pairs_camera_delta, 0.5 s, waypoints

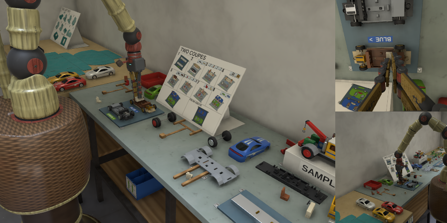R -140 -84 1446, 7 93 36, -59 -25 77, 3. Base. Camera 647, 1 -89 -46

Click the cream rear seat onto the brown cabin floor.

position x=+0 y=+8 z=+5 grip=-3 | base forward=+0 left=+0 turn_left=+0.0
